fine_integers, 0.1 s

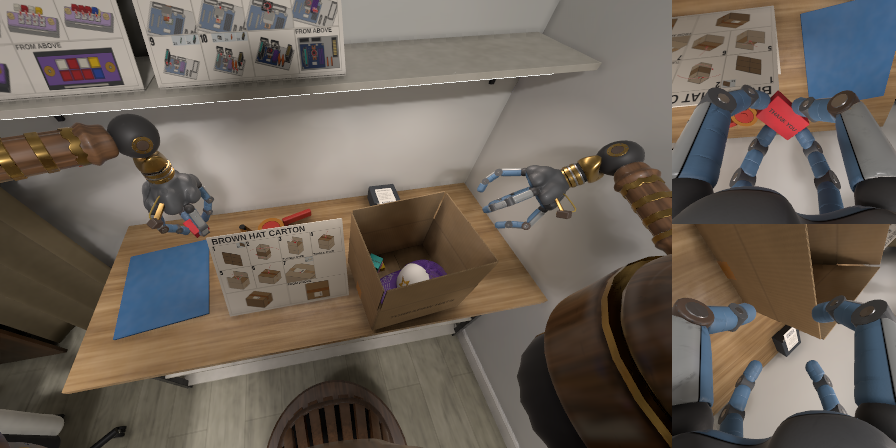R 552 -583 319, 23 67 -71, 83 24 50, 99, tips 0 -60 179, 59 0 179, 0 59 179, -60 0 179. L 632 294 335, 4 2 -100, -64 77 -1, 37, tips 0 28 179, 37 0 180, 0 -29 179, -36 0 180. Base. Camera 110 -15 906, 61 -11 -78, -18 -98 0
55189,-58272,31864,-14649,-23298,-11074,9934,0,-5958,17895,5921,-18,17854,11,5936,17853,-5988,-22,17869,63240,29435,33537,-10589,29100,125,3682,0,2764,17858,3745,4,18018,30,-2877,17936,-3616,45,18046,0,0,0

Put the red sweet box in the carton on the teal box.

55230,-58348,31779,-14645,-23281,-11080,9982,0,-5951,17898,5957,-18,17861,11,5970,17859,-5999,-15,17862,63295,28138,33979,-10771,29044,129,2183,0,1812,17370,1743,-170,17305,25,-1073,16953,-1604,-134,17312,8,7,-4
